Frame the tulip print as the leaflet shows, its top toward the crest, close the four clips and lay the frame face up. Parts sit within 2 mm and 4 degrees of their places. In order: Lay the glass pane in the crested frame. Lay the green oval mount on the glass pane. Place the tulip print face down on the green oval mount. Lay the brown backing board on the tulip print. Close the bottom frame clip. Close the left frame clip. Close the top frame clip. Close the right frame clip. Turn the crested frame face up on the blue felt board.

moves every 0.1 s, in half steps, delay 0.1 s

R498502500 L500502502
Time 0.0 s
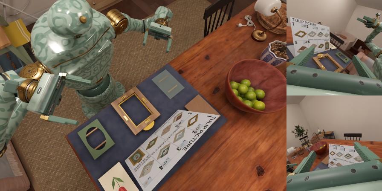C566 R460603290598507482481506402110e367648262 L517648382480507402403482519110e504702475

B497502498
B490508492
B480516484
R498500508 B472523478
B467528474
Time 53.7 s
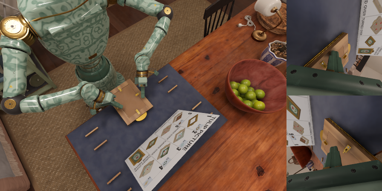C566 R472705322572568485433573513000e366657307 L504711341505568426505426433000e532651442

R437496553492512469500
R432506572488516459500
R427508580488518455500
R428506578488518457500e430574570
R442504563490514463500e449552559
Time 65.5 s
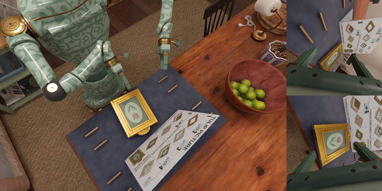C566 R478687346544571445544429444110e410649320 L533684375503557418503418443100e530631488

hold
hold
hold
hold
hold
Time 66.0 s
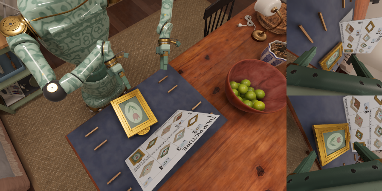C566 R478687346544571445544429444110e410649320 L533684375503557418503418443100e530631488

done
